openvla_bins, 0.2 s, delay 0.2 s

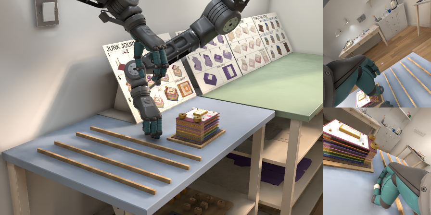R -29 99 1278, 0 95 31, 42 28 -86, 5, tips 17 31 106, 18 59 109, 6 43 75, -10 40 67. L -35 -92 1111, 0 95 31, -82 -18 54, 33, tips 15 -23 124, 24 -71 125, 6 -71 125, -10 -40 66. Base. Camera 496, 0 -95 -32

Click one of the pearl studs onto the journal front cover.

128 126 127 128 128 128 0 129 130 127 129 126 127 128 128 127 128 128 127 128 128 128 128 128 128 88 128 128 128 128 128 128 128 128 128 128 128 128 128 128 128
